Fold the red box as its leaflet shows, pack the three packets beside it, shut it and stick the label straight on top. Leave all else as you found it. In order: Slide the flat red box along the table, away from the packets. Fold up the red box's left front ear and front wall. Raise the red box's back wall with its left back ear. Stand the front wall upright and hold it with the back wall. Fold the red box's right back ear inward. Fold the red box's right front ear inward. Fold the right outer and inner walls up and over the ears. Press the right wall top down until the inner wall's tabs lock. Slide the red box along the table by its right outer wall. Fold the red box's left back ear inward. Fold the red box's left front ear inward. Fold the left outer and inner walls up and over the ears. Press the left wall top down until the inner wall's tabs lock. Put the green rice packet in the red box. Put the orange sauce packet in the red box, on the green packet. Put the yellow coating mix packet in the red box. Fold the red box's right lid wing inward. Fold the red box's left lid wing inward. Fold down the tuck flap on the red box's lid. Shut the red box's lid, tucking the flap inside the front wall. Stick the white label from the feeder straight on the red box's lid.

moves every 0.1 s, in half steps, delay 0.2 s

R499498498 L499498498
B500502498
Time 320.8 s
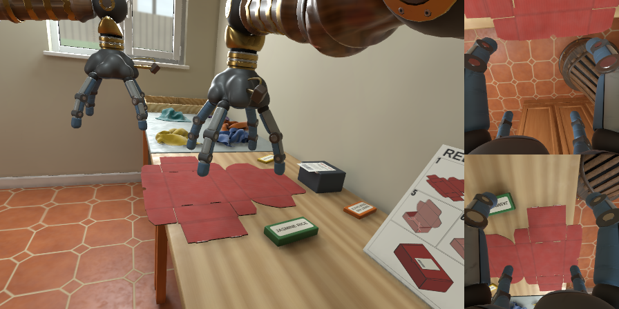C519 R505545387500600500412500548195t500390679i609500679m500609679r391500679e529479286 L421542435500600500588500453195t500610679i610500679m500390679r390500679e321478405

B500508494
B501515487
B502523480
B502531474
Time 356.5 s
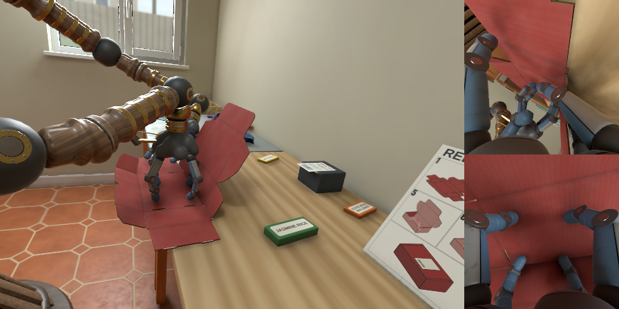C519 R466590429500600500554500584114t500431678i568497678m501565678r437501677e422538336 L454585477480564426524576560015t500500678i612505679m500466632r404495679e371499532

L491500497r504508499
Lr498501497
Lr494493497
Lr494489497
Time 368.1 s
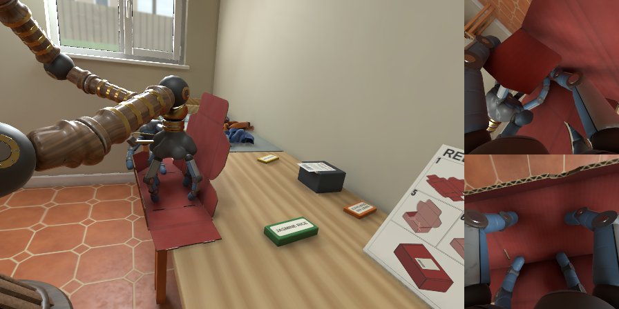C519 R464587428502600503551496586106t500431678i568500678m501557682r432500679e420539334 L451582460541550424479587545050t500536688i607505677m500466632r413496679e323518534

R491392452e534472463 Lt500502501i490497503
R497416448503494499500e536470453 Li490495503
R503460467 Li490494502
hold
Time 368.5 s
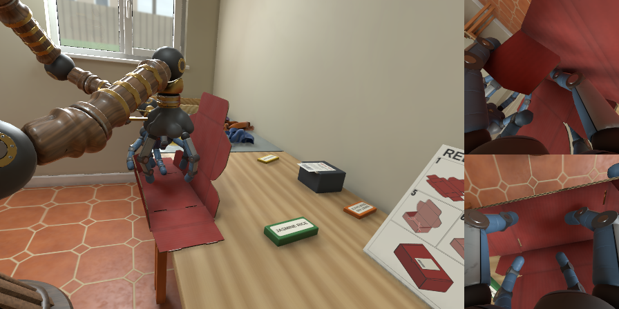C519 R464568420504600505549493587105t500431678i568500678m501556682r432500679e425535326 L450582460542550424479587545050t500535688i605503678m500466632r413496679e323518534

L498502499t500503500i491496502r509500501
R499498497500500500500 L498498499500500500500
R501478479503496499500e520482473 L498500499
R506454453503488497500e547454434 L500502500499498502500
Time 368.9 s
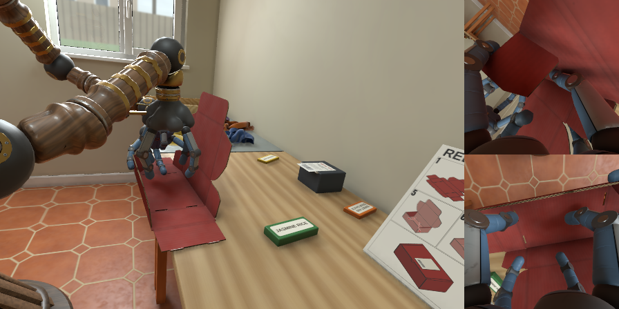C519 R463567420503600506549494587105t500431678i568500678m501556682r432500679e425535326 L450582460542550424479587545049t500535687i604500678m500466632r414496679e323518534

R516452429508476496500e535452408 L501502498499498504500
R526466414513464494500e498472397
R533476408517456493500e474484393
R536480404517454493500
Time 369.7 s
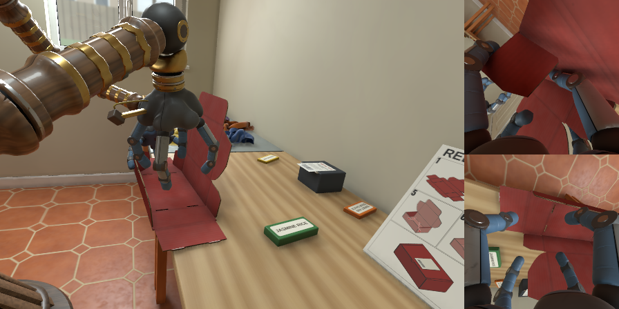C519 R475555388505597526500474597105t500431678i568500678m501556682r432500679e421524287 L451582460542550424478587545049t500534687i604500678m500466632r414495679e323518534

hold
hold
hold
hold
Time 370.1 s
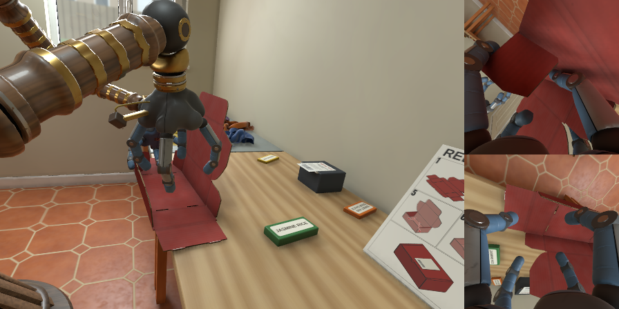C519 R475555388505597525500475597105t500431678i568500678m501556682r432500679e421524287 L451582460542550424478587545048t500534687i604500678m500466632r415495679e323518533

R496498499
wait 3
Rt500507503i497500502m500498501r503500502
Rt500533506i491502506m499491505r508501506
Rt500560501i478504510m499483507r523502510
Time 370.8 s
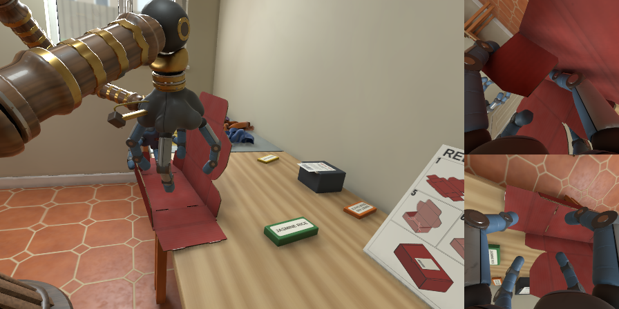C519 R475555388505597525500475597104t500432679i568500679m501556682r432500679e421524287 L451582460542550424478587545048t500534687i604500678m500466632r415495679e323518534

Rt500579485i470505509m498481506r531503509
Rt500568476i470504505m499484503
Ri479502501r516502501
Rt500520485i487501499r505501500
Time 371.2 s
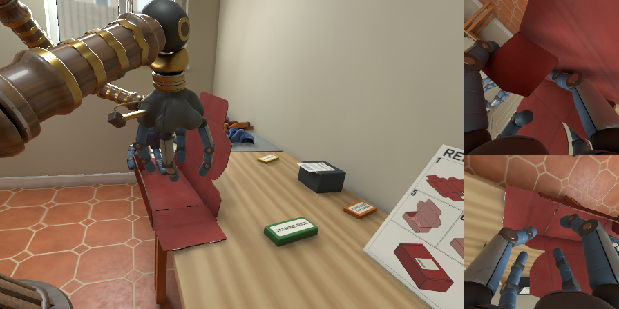C519 R475555388505597525500475597009t500511672i544505690m499540690r456503691e421524287 L451582460542550424478587545048t500534687i604500678m500466632r415495679e323518534

Rt500503498i494499498m500495498r502500498
Rt500490508i490498488m500489488r508499488
Rt500485511i496496466m501492465r511497466
Rt500479514i503496450m501500449r501497448
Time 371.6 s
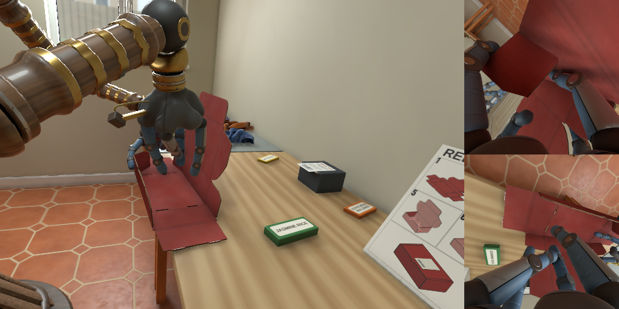C519 R475555388505597525500475597000t500527662i531505689m499534689r464503690e421524287 L451582460542550424478587545048t500534687i604500678m500466632r415495679e323518534

Rt500476514i511497459m501504456r493498454
Rt500472517m501495462r490499477
Rt500489505i507499494m500504489
Rt500497501i504499496m500504496r497500497
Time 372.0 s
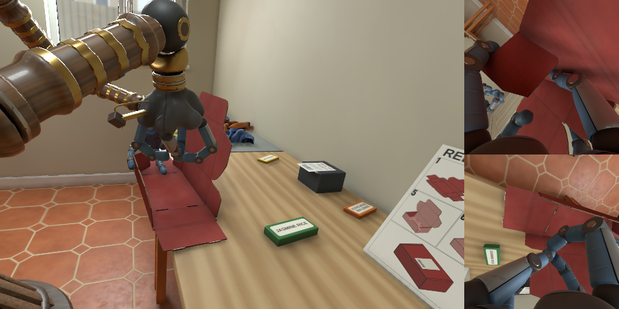C519 R475555388505597525500475597006t500506676i529501639m500531641r470500637e421524287 L451582460542550424478587545048t500534687i604500678m500466632r415495679e323518534

Rt500500501i502500496m500502498
Rr499500497 L503500499499504502500
Ri501500498m500500498 L508500501499508502500
L510500501500510500500
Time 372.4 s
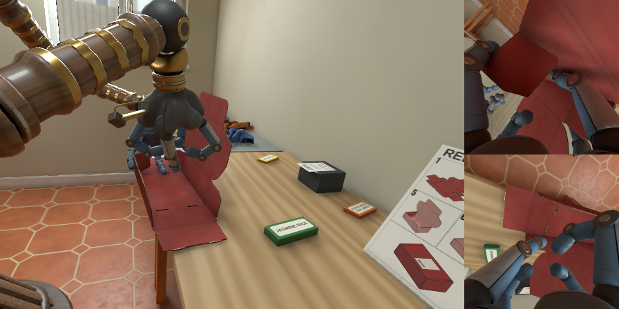C519 R475555388505597525500475597015t500500679i534500633m500534634r466500632e421524287 L451582460542550424478587545048t500534687i604500678m500466632r415495679e324518534

L512500502500510500500
L512500502499510502500
L512500502499510502500
L508502501499508502500
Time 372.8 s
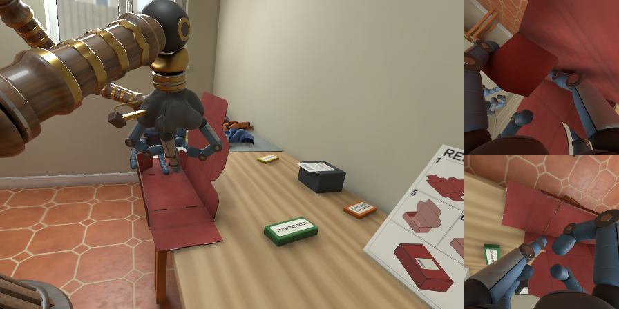C519 R475555388505597525500475597014t500500679i534500632m500534632r466500632e421524287 L453582461536550421482587547048t500534687i604500678m500466632r415495679e329517533

L503504499
L499504497i491496502
Li491494502
Li490493502
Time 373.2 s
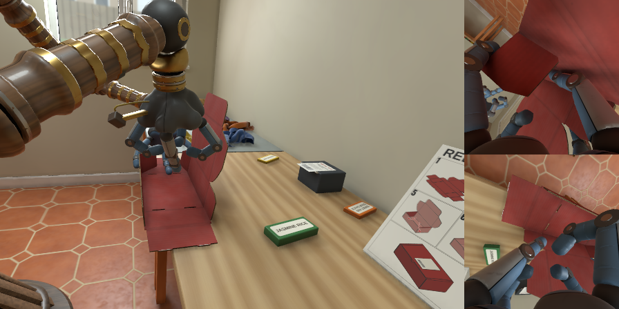C519 R475555388505597525500475597014t500500679i534500632m500534632r466500632e421524287 L455583462533550420483586547047t500533687i604500678m500466632r415495679e332517533

hold
Li496500502r506505500
Li498507502r509510500
Li495511503r511511500
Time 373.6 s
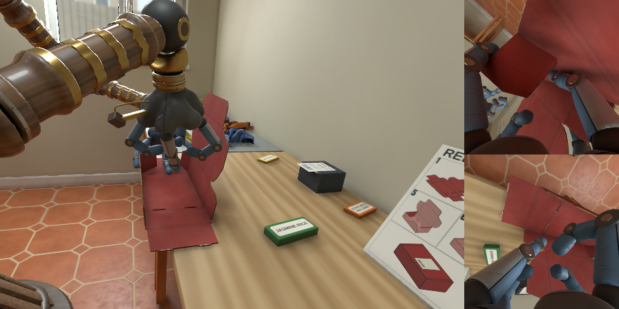C519 R475555388505597525500475597014t500500679i534500632m500534632r466500632e421524287 L455583462533550420483586547046t500532686i603496678m500466632r415495679e332517533

Li493510503r514511500
Li490508504r515507500
Li488501504r515503500
Li487495503r515498500
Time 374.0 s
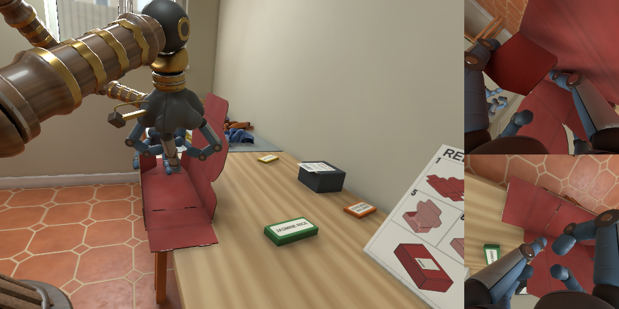C519 R475555388505597525500475597014t500500679i534500632m500534632r466500632e421524287 L455583462533550420483587547048t500533687i605506679m500466632r416504679e333517533

hold
hold
hold
R518510498508476488500 L497504497
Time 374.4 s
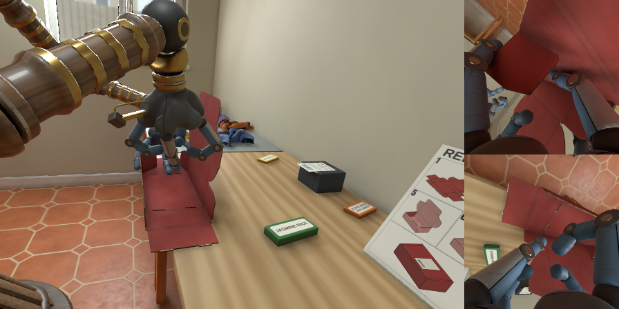C519 R475555388505597525500475597014t500500679i534500632m500534632r466500632e421524287 L455583462532550420483587547047t500532687i602504680m500466632r420503679e333517533

R538520494516452478500 L499506497
R545524493519444475500 Li500497499r500498500
R546524495520442473500 Li501495499r499496500
R546524495521442471500 Li500493498r499495500
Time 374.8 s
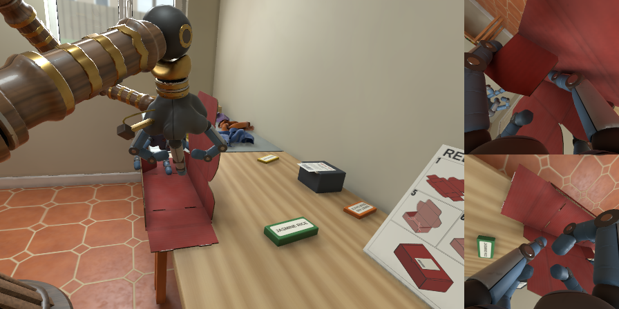C519 R482559388508593536469468590014t500500679i534500632m500535632r466500632e418523281 L454583462533550420483587547046t500531686i602502679m500466632r420501679e333518532

R546526495521444471500 Li497492499r503495500
R546524495523444472500 Li493492501r510496501
R547524498520444473500 L497500497i489495503r515496500
R554530509516454478500 Li491498504r515497500
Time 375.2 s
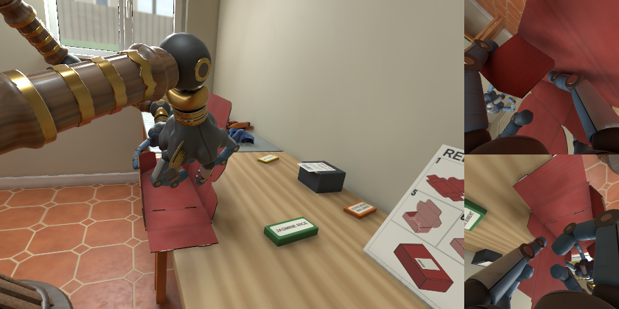C519 R492564388507584553428467561014t500500679i534500632m500535632r466500632e416521276 L455584462533550420483586547044t500529686i606497676m500466632r415499678e333518532

R560534523512468483500
R549534534508484490500
R532530537e534496535
R509526535
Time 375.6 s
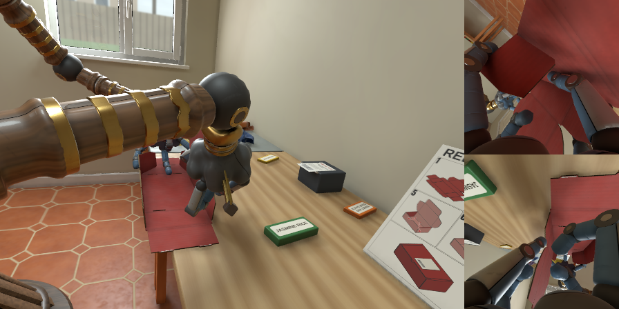C519 R504571392501579562412472537014t500500679i534500632m500535632r466500632e423520282 L455584462532550420483587547044t500529686i605497678m500466632r420498678e333518532

R493520532
R486520529
R484518526
R483514519499504502500
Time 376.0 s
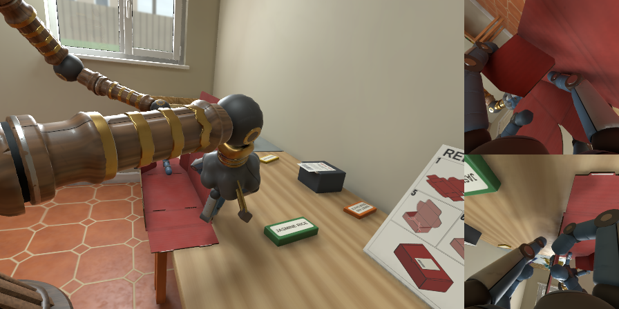C519 R505576399501579562412472537014t500500679i534500632m500535632r466500632e425521287 L455584462532550420483587547044t500529686i605497678m500466632r420498678e333518532

R484510509501506504500
R482504498501512509500
R479498488501518515500
R467496484501530522500
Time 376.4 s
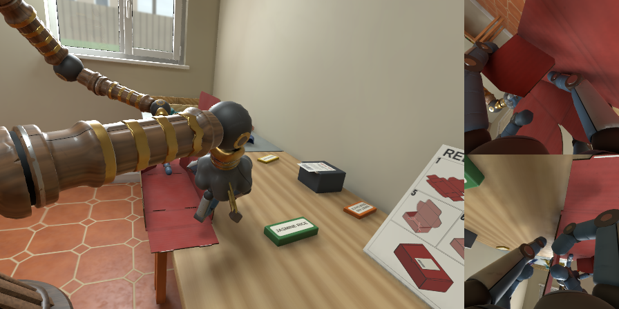C519 R502579402502578562414470540014t500500679i534500632m500535632r466500632e423524288 L455584462532550420483587547044t500529686i605497678m500466632r420498678e333518532

R457496483503542527500
R448494490508548531500t500499500
R448494498510552533500e427546504
R447496511510554533500t500499500
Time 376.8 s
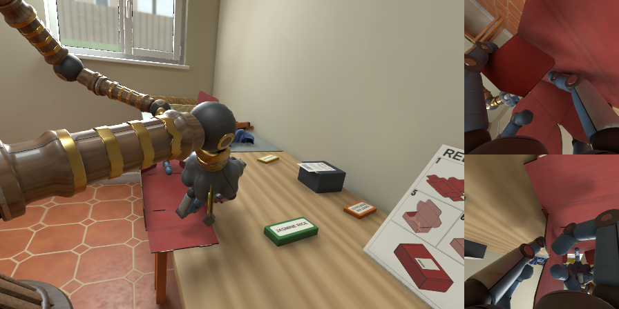C519 R493578399505577564438452563016t500498680i534500632m500535632r466500632e410531286 L454584462532550420483587547044t500529686i605497678m500466632r422498679e333518532

R452496521511554534500t500503498
R457496531514554533500
R463498538516552527500t500505497e419548554
R473500539520544509500e427532527
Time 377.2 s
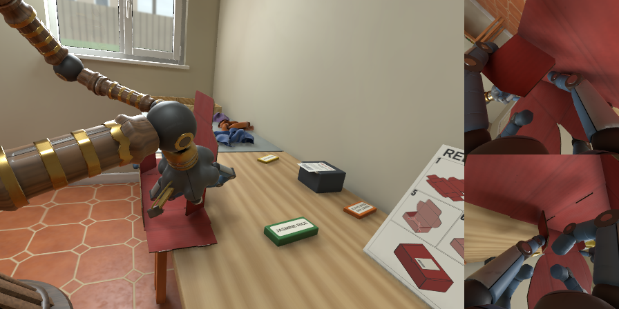C519 R484578402513574566477437574017t500497680i534500632m500535632r466500632e392543293 L454584462532550419483587547044t500529686i605497678m500466632r422498679e333518532

R485500537520536490500t500504498e441512492
R488502534519530483500e454502480
R491502533508524477500e467500491
R494502530495522473500e473508512
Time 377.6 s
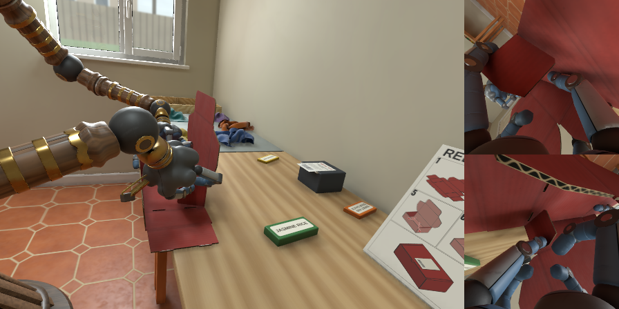C519 R480577411533564569502426567014t500501678i534500632m500535632r466500632e377547294 L454584462532550420483587547044t500529686i605497678m500466632r422498679e333518532

R498502529488522473500e472516532
R501502528486524474500t500499500e478520545
R504500525480526478500e487520555
R505500521477528481500t500499501e499520563
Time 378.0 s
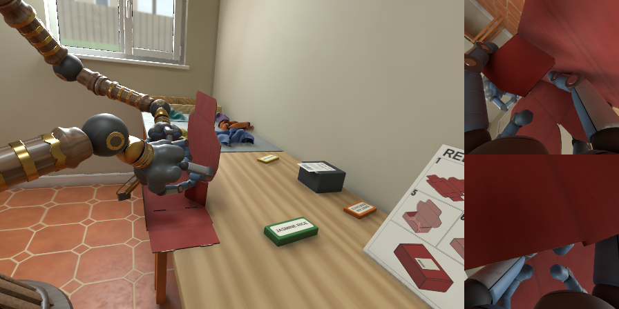C519 R480578417556557560500428569013t500502677i534500632m500535632r466500632e371549298 L454584462533550420482587547044t500530686i605496678m500466632r422498679e333518532

R505500515480526484500e503516556
R502500507e503510533
R494490494497500501500t500499500e513496494
R479464476502480513500e532480446
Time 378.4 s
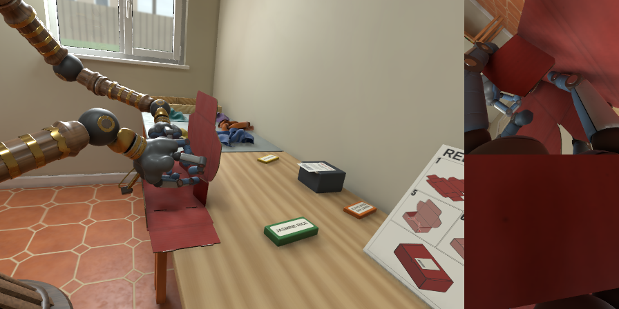C519 R482577421572556541504437578014t500501679i534500632m500535632r466500632e371552308 L454584462533550420482587547044t500529686i604496678m500466632r421498679e333518532

R466444465503466520500e546466417
R460452452498460523500e555454405
R459468441491458525500
R458478432489458526500
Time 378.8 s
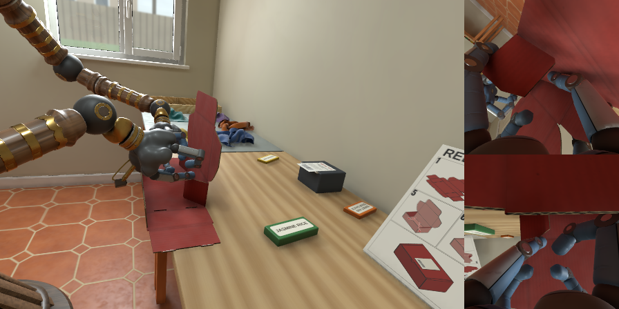C519 R475569415556564553497438578015t500500678i534500632m500535632r466500632e380545292 L454584462533550420483587547044t500530686i604496678m500466632r421498679e333518532

R456484427487456525500
R450490421484452526500e573404401
R443496414482450528500e569400412
R444506423484454522500e554412432
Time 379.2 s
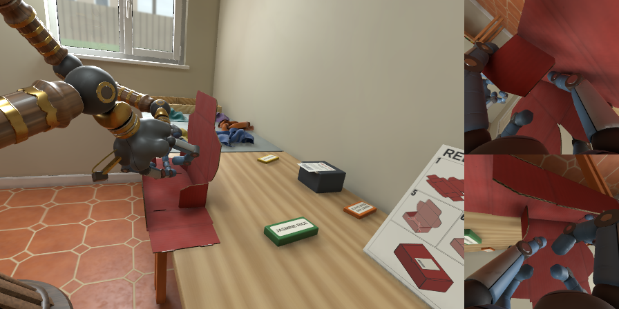C519 R465566402529576559484443581015t500500678i534500632m500535632r466500632e394528269 L454584462533550420482587547044t500530686i604496678m500466632r421498679e333518532

R451518440485462514500e535436455
R459526460487472508500
R469530479492482506500
R479530493495490502500
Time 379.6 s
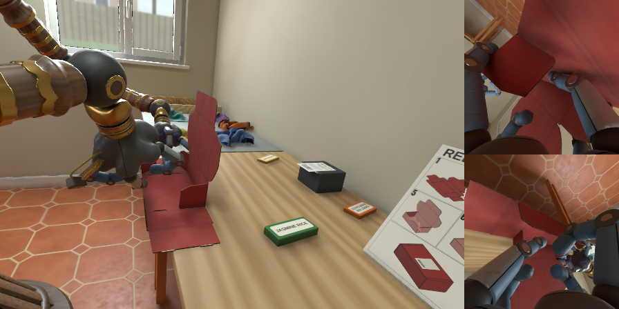C519 R452570386500585552465451580015t500500678i534500632m500535632r466500632e401513258 L454584462533550420482587547044t500530686i604496678m500466632r421498679e333518532

R490528505497494501500
R496524511
R500518511
R508512507
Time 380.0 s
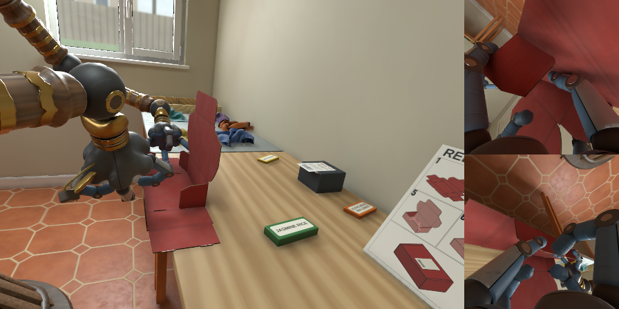C519 R449576386496586551462452579015t500500678i534500632m500535632r466500632e402514259 L454584462533550420482587547044t500529686i604496678m500466632r421498679e333518532

R518504502
R528498504
R540496508
R543496517
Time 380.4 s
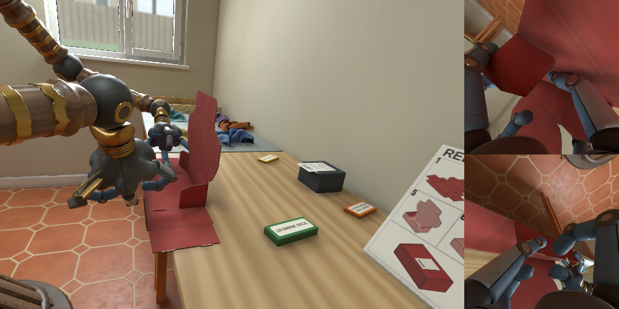C519 R453578387496586550462452579015t500500678i534500632m500535632r466500632e405514261 L454584462533550420482587547044t500530686i604496678m500466632r421498679e333518532

R538496524
R530496534
R521496543t500501500
R509496548
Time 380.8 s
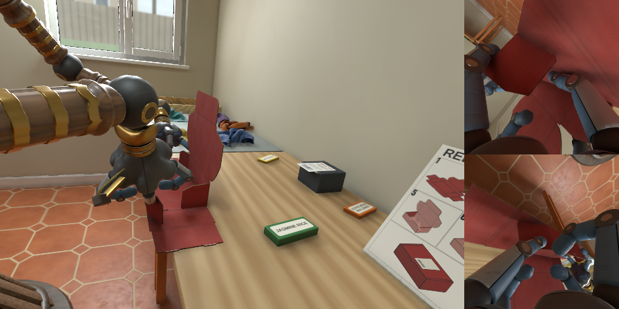C519 R461578392495586550462452579016t500499679i534500632m500535632r466500632e413515267 L455584462533550420482587547044t500530686i602496679m500466632r422499678e332518532

R496498547 Li501507499r498502501
R484498545 Li502511499r497504501
R473498546 Li501510498r496505501
R461500539 Li497509500r501504500
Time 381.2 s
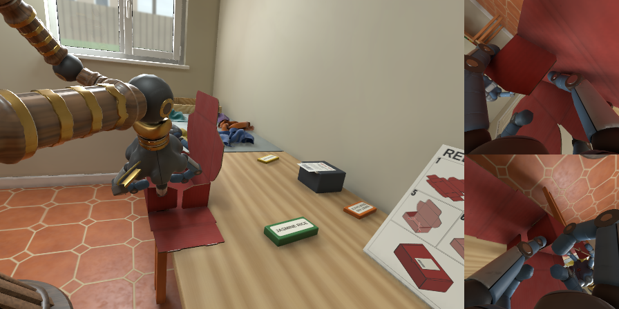C519 R462577403496586550462452579015t500499679i534500632m500535632r466500632e418517274 L455583462533550420482587547045t500530686i605500678m500466632r417500679e332518532

R450502529 Li492504502r509502500
R461500516t500501499 Li486499504r512500500
R481498506
R507474498
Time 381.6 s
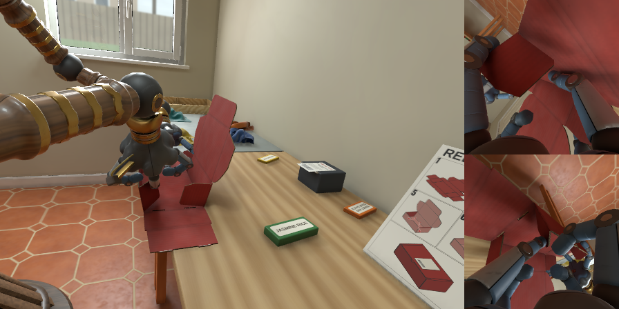C519 R454578409496586550462452579015t500500679i534500632m500535632r466500632e417521278 L454583462532550420482586547045t500531686i608506676m500466632r413502679e333517533

R529440489t500501500 Li496495502r505498500
R529440489 Li494491503r509497500
R513470494 Li492489504r512497500
R500494500500500500500t500499500 Li490489504r514497500
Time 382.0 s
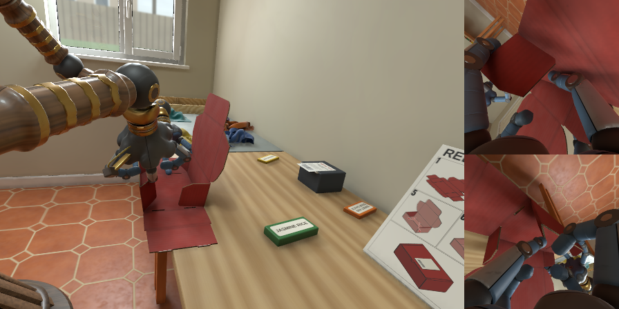C519 R457569409496586550462452579014t500501678i534500632m500535632r466500632e421517277 L454584462532550420483587547045t500530686i606503677m500466632r416501679e333517532

Rt500499500 Li487491504r515497500
Li487495503r515498500
Li490500502r514499500
hold
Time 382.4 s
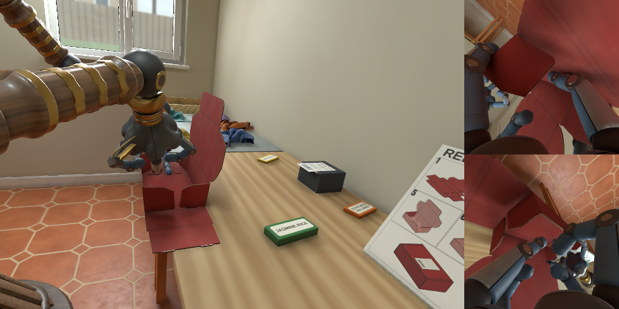C519 R458568409496586550462452579015t500500679i534500632m500535632r466500632e422517277 L454584462532550420483587547044t500529686i603495680m500466632r420499679e333518532

hold
hold
hold
Li501506499r489500500
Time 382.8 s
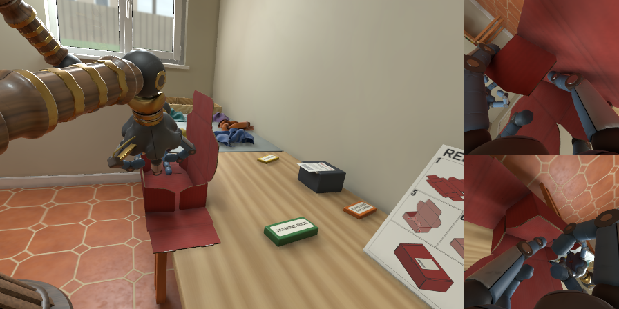C519 R458568409496586550462452579015t500500679i534500632m500535632r466500632e422517277 L454584462533550420483587547044t500530686i602496680m500466632r423499679e333518532

Li502509498r485500499
Li503510497r485500498
Li500509498r489499498
Li494504501r499497499
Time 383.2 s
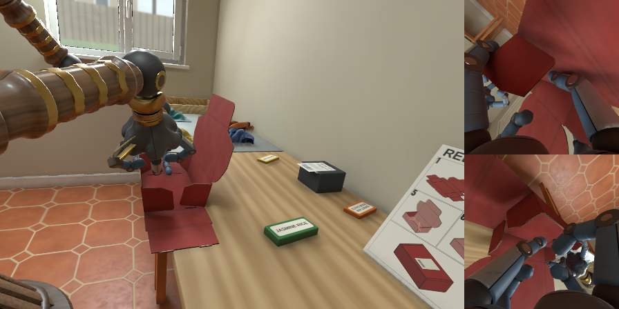C519 R458568408496586550462452579015t500500679i534500632m500535632r466500632e422517277 L455584462533550420482587547045t500530686i607503677m500466632r408501678e333518532

Li488498504r510496501
hold
hold
Li494492503r507498501
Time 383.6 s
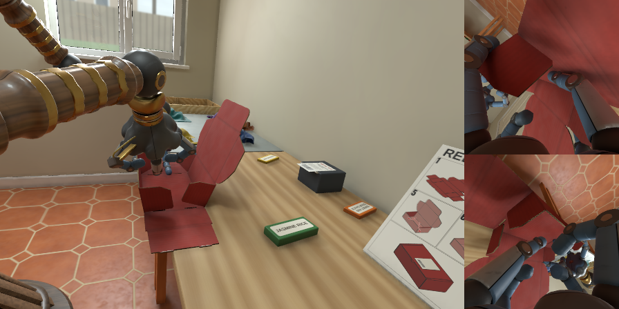C519 R458568409496586550462452579015t500500679i534500632m500535632r466500632e422517277 L454584462532550420482586547044t500530686i606505677m500466632r408498677e333517532

Li493489504
Lr505498501
Li490489504
Li487493503
